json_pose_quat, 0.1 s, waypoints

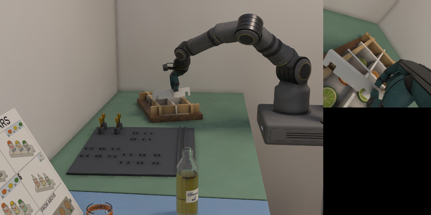R 519 -167 940, 0 0 -100, 32 -95 0, 0, tips 14 31 90, 16 45 92, 5 38 54. Base. Camera 368 1724 1370, 11 -96 -25, -99 -11 -1
{"arm": {"position": [0.519, -0.167, 0.940], "rotation": [0.002, -0.987, -0.162, 0.000], "gripper": 0.000, "thumb": [0.014, 0.031, 0.090], "index": [0.016, 0.045, 0.092], "middle": [0.005, 0.038, 0.054]}, "base": [0.000, 0.000, 0.000]}

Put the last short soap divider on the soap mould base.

{"arm": {"position": [0.518, -0.168, 0.933], "rotation": [0.001, -0.987, -0.163, -0.002], "thumb": [0.015, 0.034, 0.089], "index": [0.016, 0.043, 0.090], "middle": [0.005, 0.038, 0.053]}}
